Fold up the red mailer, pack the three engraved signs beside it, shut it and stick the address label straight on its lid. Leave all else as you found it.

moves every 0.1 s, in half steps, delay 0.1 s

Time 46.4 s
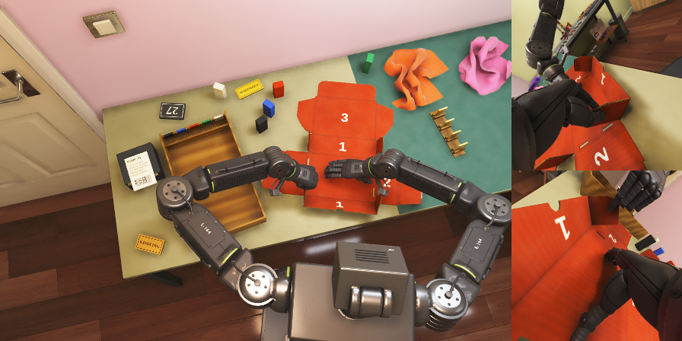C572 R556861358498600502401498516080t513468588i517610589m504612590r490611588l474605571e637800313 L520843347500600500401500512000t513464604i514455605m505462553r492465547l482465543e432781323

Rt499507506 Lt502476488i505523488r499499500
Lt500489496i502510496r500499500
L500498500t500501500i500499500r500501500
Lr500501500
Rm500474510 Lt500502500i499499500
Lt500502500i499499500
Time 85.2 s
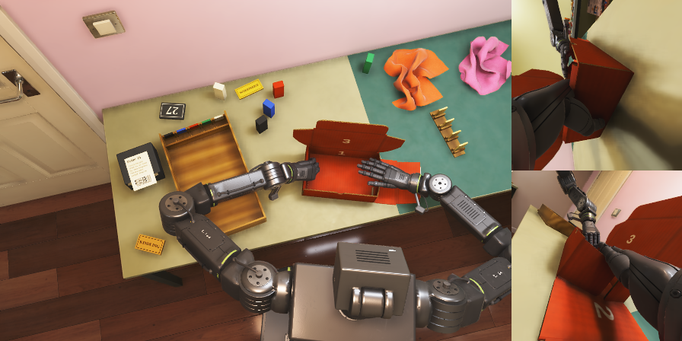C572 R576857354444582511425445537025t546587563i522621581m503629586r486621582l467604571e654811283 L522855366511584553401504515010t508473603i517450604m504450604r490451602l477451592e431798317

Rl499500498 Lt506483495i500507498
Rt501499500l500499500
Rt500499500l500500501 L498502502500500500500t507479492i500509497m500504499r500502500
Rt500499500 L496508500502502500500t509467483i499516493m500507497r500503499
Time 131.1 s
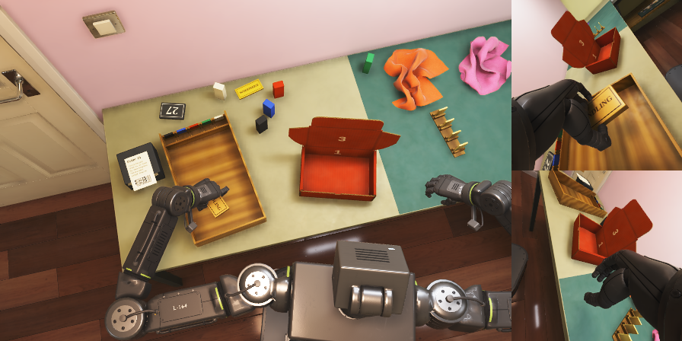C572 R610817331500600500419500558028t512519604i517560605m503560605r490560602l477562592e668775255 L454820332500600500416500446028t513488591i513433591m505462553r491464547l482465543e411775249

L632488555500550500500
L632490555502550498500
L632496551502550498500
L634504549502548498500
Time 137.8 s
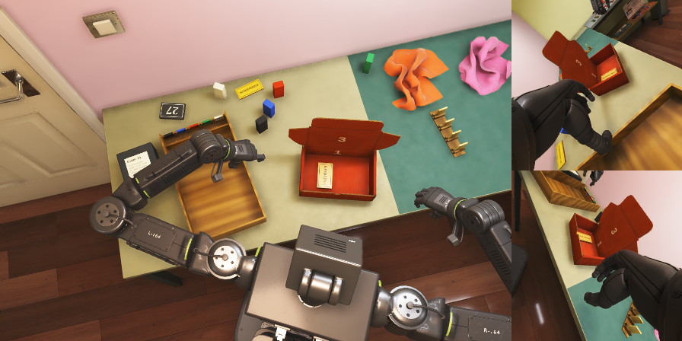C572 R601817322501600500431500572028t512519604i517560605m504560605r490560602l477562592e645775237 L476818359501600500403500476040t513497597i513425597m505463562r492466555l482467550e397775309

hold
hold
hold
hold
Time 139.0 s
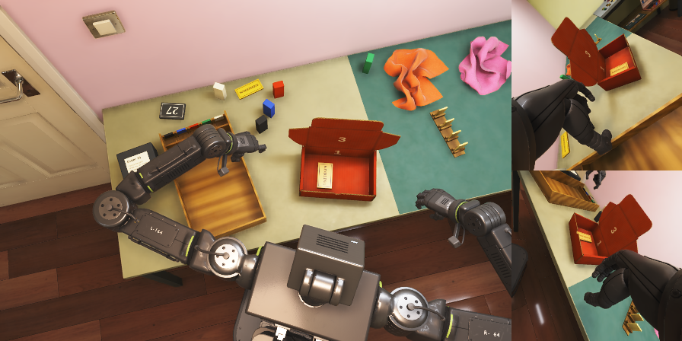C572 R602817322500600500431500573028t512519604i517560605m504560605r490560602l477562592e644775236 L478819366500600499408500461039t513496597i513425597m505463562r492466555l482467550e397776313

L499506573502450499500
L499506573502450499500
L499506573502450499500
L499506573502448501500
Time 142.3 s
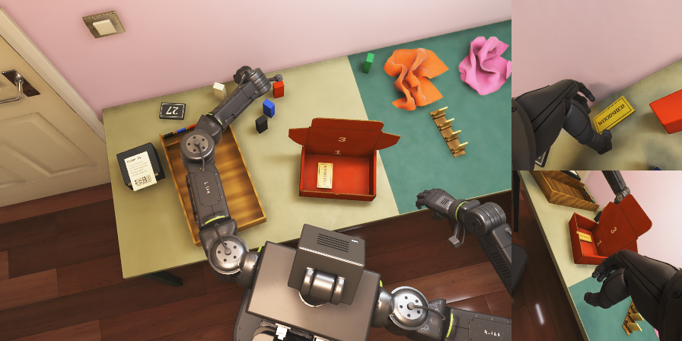C572 R602817322500600500431500573028t512519604i517560605m504560605r490560602l477562592e644775236 L476846439500600500545500411039t513496597i513425597m505463562r492466555l482467550e444787356

L488560510
L492564507
L496552501500502500500
L498536499
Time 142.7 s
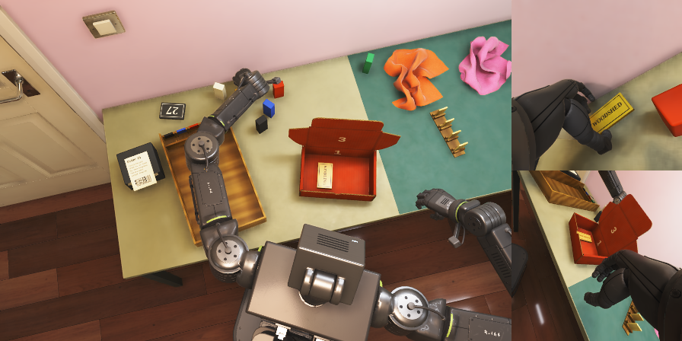C572 R602817322500600500431500573028t512519604i517560605m504560605r490560602l477562592e644775236 L474854441500600499545499411039t513496597i513425597m505463562r492466555l482467550e447791356

L499520496
hold
L499502498
hold
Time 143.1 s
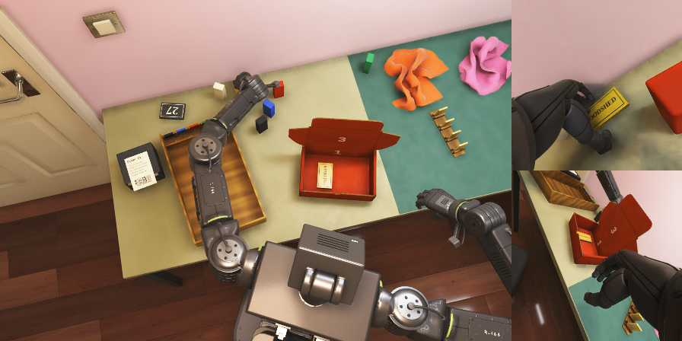C572 R602817322500600500431500573028t512519604i517560605m504560605r490560602l477562592e644775236 L474859441500600499544499410039t513496597i513425597m505463562r492466555l482467550e449794356

hold
L499502498t500498497i500503497
L499504498t500496494i500505494
L499508498t500496495i500505495
L499508498t500496497i500505497
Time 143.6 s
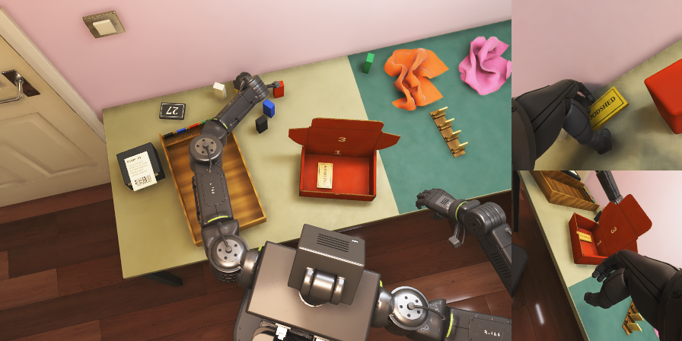C572 R602817322500600500431500573028t512519604i517560605m503560605r490560602l477562592e644775236 L474859441500600500544500410035t513493594i513428594m505463562r492466555l482467550e449794356

L498510499t500494498i500505499
L498508499t500495499i500502500
L498506499t501495500i500499500
Lt500499500i500500501
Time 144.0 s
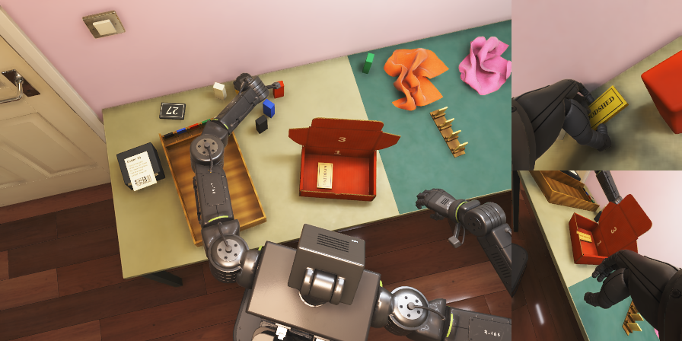C572 R602817322500600500431500573028t512519604i517560605m504560605r490560602l477562592e644775236 L474861441500600500544500410026t513487590i513434591m505463562r492466555l482467550e450795356

Lt500498500i500504500r500500499
Lt500495499i501507499m500500497r500500497l501500498
L499504498500500500500t500493499i501508499
hold
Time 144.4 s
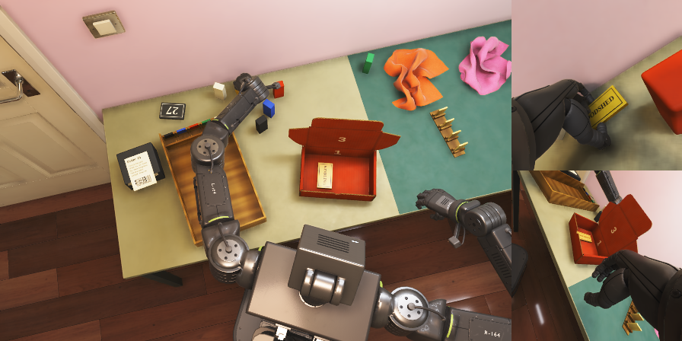C572 R602817322500600500431500573028t512519604i517560605m504560605r490560602l477562592e644775236 L474861441500600500544500410024t513486590i513435591m505463561r492466554l482467549e450795356

Lt501493499i501508499m500500497r500500498l500500498
Lr500500498
L499498496m500500497r500500498l500500498
L499490496
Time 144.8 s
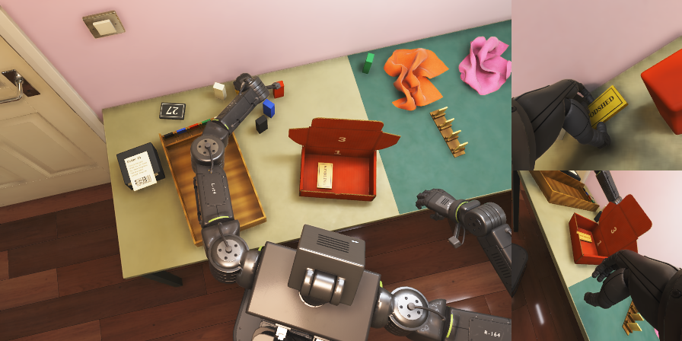C572 R602817321500600500431500573028t512519604i517560605m504560605r490560602l477562592e644775236 L474861441500600500544500410024t513485590i513435591m505463557r492466551l482467546e450795356

L499484496m500500498r500500498l500499498
L499476498
L499454496m500500498r500499498l500499498
L502422493e477460501
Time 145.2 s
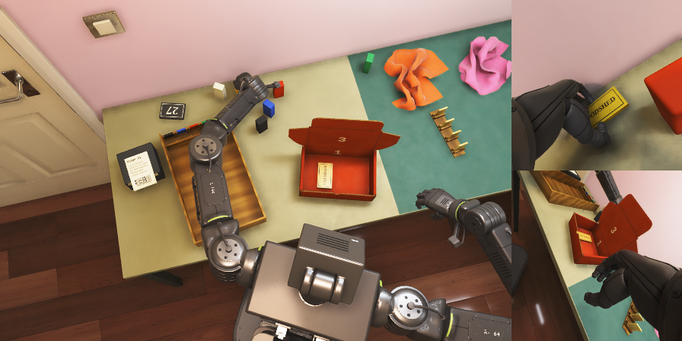C572 R602817322500600500431500573028t512519604i517560605m504560605r490560602l477562592e644775236 L474859441500600500544500410024t513485591i513435591m505463555r492466549l482466544e449794356

L502414491e476454503
L502436493
L501468496m500499499r500499499
hold
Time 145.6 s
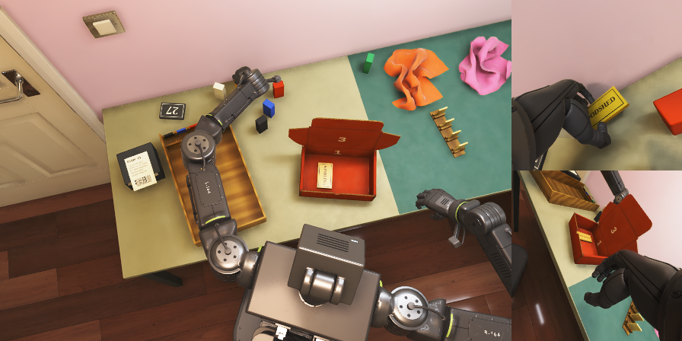C572 R602817321500600500431500573028t512519604i517560605m504560605r490560602l477562592e644775236 L475848440500600500544500410024t513485591i513435591m505463554r492465548l482465543e445788356

L499496498
hold
L501490496
L504454486
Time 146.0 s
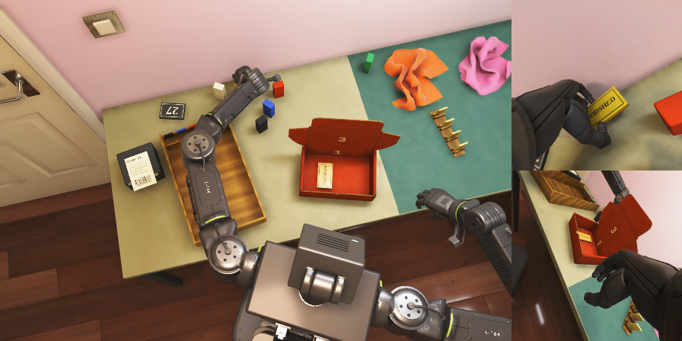C572 R602817322500600500431500573028t512519604i517560605m504560605r490560602l477562592e644775236 L475847440500600500544500410024t513485591i513435591m505462553r492465547l482465543e445787356

L510414476500502500500
L512392457500510500500
L511398438500522500500
L507426419500534500500
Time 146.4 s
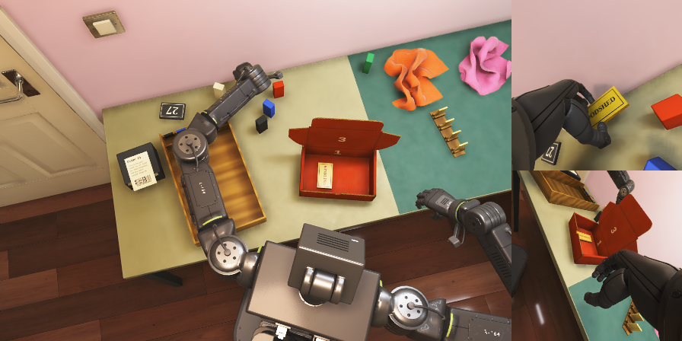C572 R602817322500600500431500573028t512519604i517560605m504560605r490560602l477562592e644775236 L476835436500600500542500409024t513485591i513435591m505462553r492465547l482465543e441783355

L504452407500544500500e414476457
L503474399498548501500e417484452
L503486397498550501500e419490447
L502494395498550499500e425492445
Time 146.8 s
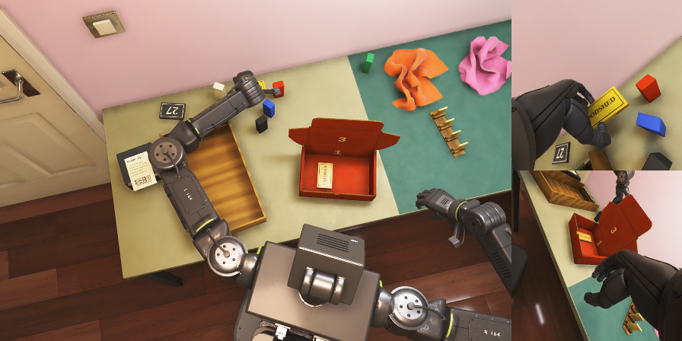C572 R602817322500600500431500573028t512519604i517560605m504560605r490560602l477562592e644775236 L477827422499600501519501402024t513485591i513435591m505462553r492465547l482465543e427779348

L501496393498550499500
L501496393498552499500
L501496393498552501500
L502496395498552499500
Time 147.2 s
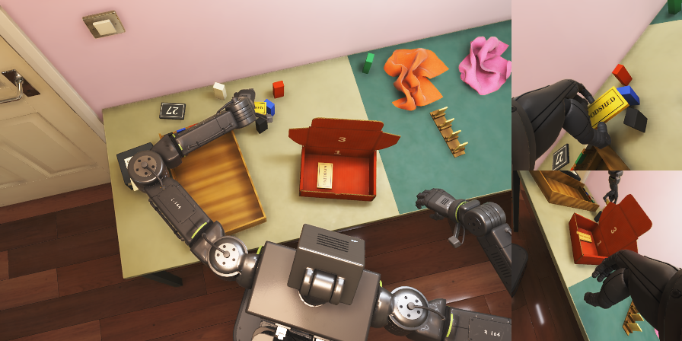C572 R602817322500600500431500573028t512519604i517560605m504560605r490560602l477562592e644775236 L478827405499600501491501400024t513485591i513435591m505462553r492465547l482465543e415778339

L502496395498550499500
L502496395498550499500
L504496394500550500500
L506496394500552500500
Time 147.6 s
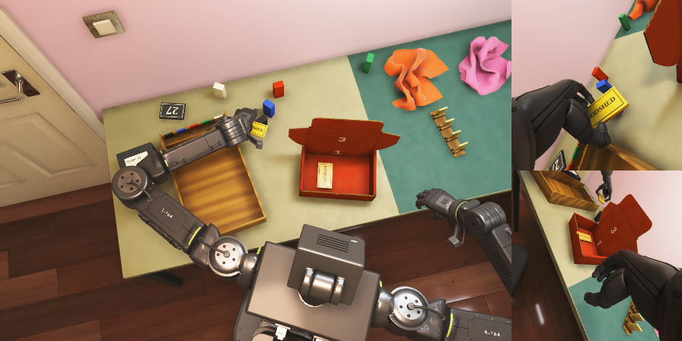C572 R602817322500600500431500573028t512519604i517560605m504560605r490560602l477562592e644775236 L478826389500600500464500407024t513485591i513435591m505462553r492465547l482465543e406777329

L513496396500552500500
L527498402498552499500
L545500412498550499500
L567500430498550499500
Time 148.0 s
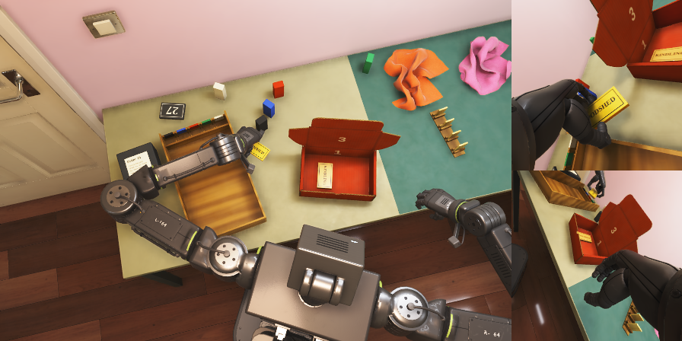C572 R602817322500600500431500573028t512519604i517560605m504560605r490560602l477562592e644775236 L481826373500600501439501421024t513485591i513435591m505462553r492465547l482465543e400777320

L583502448498550501500
L594502464498552501500e544504570
L598502473500552500500e555504578
L600502478499550498500e561500580
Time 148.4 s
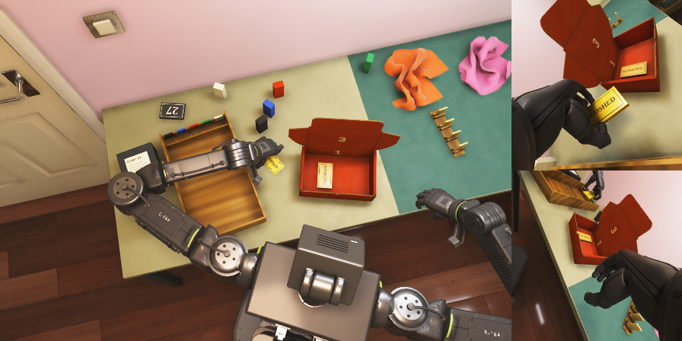C572 R602817322500600500431500573028t512519604i517560605m504560605r490560602l477562592e644775236 L494827364499600500419500441024t513485591i513435591m505462553r492465547l482465543e403778325

L601500480499550498500
L602500484499550498500
L600502487499550498500
L602502491499550498500
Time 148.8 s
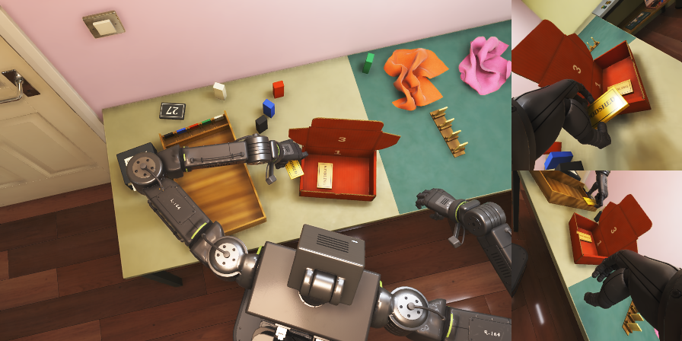C572 R602817322500600500431500573028t512519604i517560605m504560605r490560602l477562592e644775236 L511827362499600500406500466024t513485591i513435591m505462553r492465547l482465543e414778338

L600502491499550498500
L600502493502550499500
L603502494502548499500e605506556
L613502495502538499500e614500554
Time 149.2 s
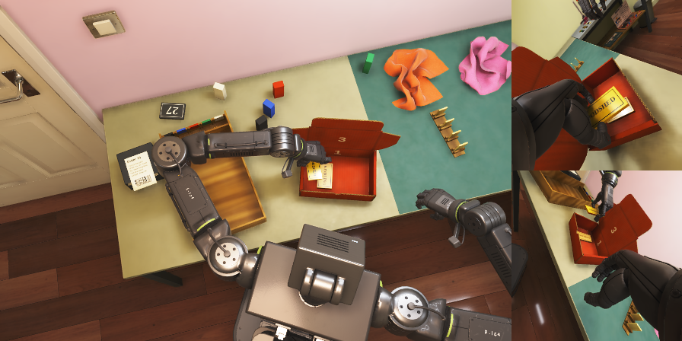C572 R602817322500600500431500573028t512519604i517560605m503560605r490560602l477562592e644775236 L527828361499600500400499494024t513485591i513435591m505462553r492465547l482465543e429779349

L622506497499524498500
L626520496499512498500
L620542495
L590576494
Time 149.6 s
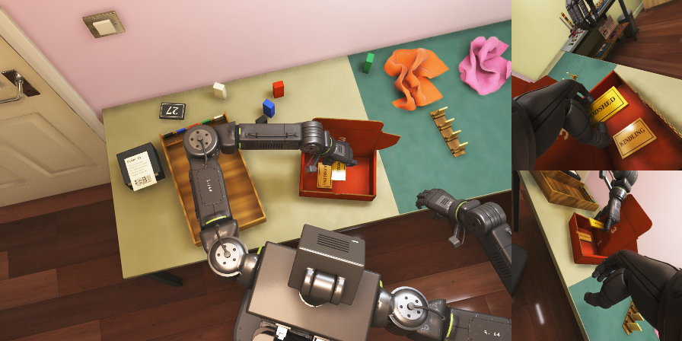C572 R602817322500600500431500573028t512519604i517560605m503560605r490560602l477562592e644776236 L547830360499600499400499509024t513485591i513435591m505462553r492465547l482465543e448780358

L558606497
L526626496e540564494
L508632498e522564489
L499608498
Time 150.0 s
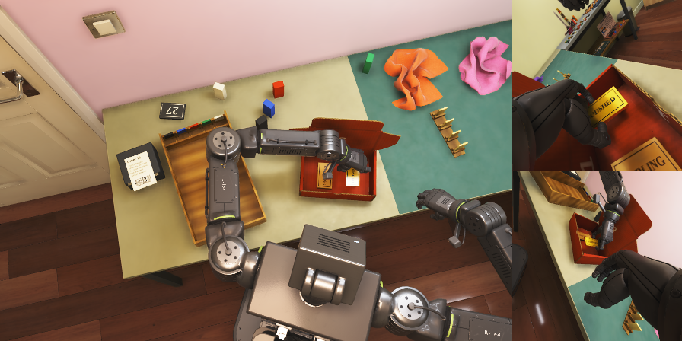C572 R602817322500600500431500573028t512519604i517560605m503560605r490560602l477562592e644775236 L557847360500600499400500509024t513485591i513435591m505462553r492465547l482465543e461789359

L496576499
L496542499
L496520499
hold
